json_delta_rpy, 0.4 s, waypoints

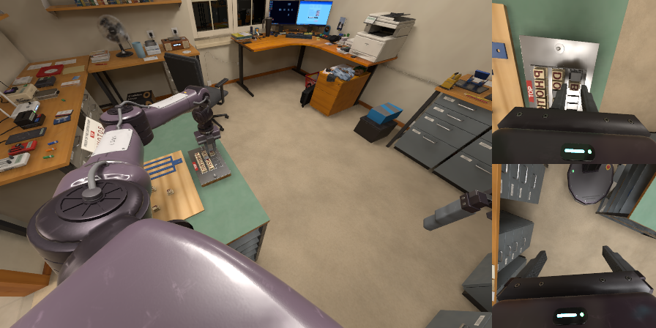R 387 -217 380, 0 0 -100, 0 100 0, 110. L 500 533 65, 0 0 -100, 89 -45 0, 26. Base. Head 35 50. Camera 119 46 661, 52 37 -77, 57 -82 0

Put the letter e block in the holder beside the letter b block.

{"right": {"position": {"x": -0.7, "y": -0.4, "z": 0.2}, "rotation": {"roll": 0.1, "pitch": -0.1, "yaw": 0.0}}, "left": {"position": {"x": -67.6, "y": 25.9, "z": 27.3}, "rotation": {"roll": 0.1, "pitch": 0.0, "yaw": 27.9}}, "head": {"pan": -0.1, "tilt": 0.0}}
